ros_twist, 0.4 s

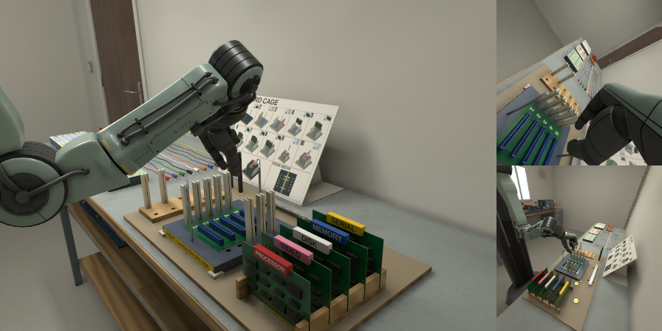R 580 94 196, 35 11 -93, -9 99 9, 11, tips 19 34 149, 21 76 150, 8 53 81, -13 49 75. Base. Camera 236 -585 447, 48 82 -32, 86 -51 -4

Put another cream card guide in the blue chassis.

twist: {linear: {x: -0.055, y: 0.220, z: -0.009}, angular: {x: 0.02, y: 0.02, z: 0.02}}
gripper: {position: 0.012}
thumb: {thumb_x: 0.000, thumb_y: 0.000, thumb_z: 0.000}
index: {index_x: 0.000, index_y: 0.000, index_z: 0.000}
middle: {middle_x: 0.000, middle_y: 0.000, middle_z: 0.003}
ring: {ring_x: 0.000, ring_y: -0.003, ring_z: 0.007}
cmd_vel: {linear: {x: 0.000, y: 0.000}, angular: {z: 0.000}}
